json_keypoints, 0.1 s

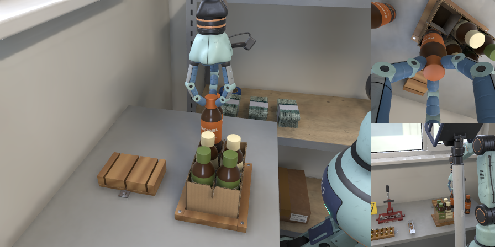R 376 22 1076, -5 6 -100, 7 100 5, 24, tips 0 -19 146, 18 10 146, -18 10 146. Base. Camera 336 640 1399, 14 -83 -54, -99 -16 -1
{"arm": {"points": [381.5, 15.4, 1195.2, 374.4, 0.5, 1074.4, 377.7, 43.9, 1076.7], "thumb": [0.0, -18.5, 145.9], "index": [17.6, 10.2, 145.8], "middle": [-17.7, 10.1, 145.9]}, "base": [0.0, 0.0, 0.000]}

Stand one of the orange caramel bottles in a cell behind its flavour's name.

{"arm": {"points": [376.9, 21.1, 1163.0, 372.2, 11.5, 1042.6, 374.3, 39.9, 1043.6], "thumb": [0.0, -2.3, 137.9], "index": [-2.6, -1.2, 133.8], "middle": [3.7, -2.2, 133.1]}, "base": [-0.1, 0.0, 0.000]}
